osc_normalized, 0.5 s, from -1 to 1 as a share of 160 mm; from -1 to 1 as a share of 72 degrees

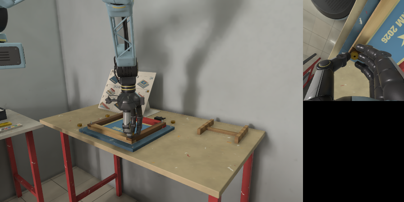R 534 -122 73, 1 2 -100, 65 76 2, 21, tips 0 -20 176, 30 15 177, 0 24 179, -30 15 177. Camera 168 -948 433, 48 84 -25, 86 -50 -2

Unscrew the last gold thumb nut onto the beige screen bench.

[-0.004, 0.001, 0.097, 0.000, 0.000, 0.000, 0.93, 0.000, 0.000, 0.000, 0.000, 0.000, 0.000, 0.000, -0.009, 0.000, 0.000, 0.000, 0.000]
